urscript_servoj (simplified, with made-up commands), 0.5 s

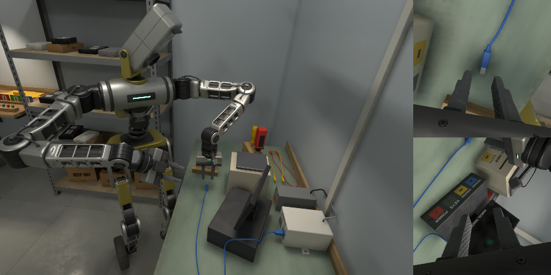R joints 74 42 -83 107 -75 37 -156, 441 18 211, 10 84 -54, -49 51 71, 33. L joints 96 53 -124 124 -104 65 45, 335 209 60, 0 1 -100, -48 -88 0, 29. Torso joints 417. Base. Camera 1020 -239 697, -75 47 -47, 51 86 5
right: servoj([1.2949, 0.7303, -1.4472, 1.8598, -1.3070, 0.6520, -2.7207])
right: rq_move(179)
left: servoj([1.6709, 0.9193, -2.1575, 2.1622, -1.8179, 1.1259, 0.7829])
left: rq_move(188)
set_torso([0.417])
set_base([0.000, 0.000, 0.0000])

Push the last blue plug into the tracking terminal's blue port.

left: servoj([1.6489, 0.9103, -2.1633, 2.1512, -1.8395, 1.1113, 0.7916])
set_base([0.000, 0.000, -0.0003])
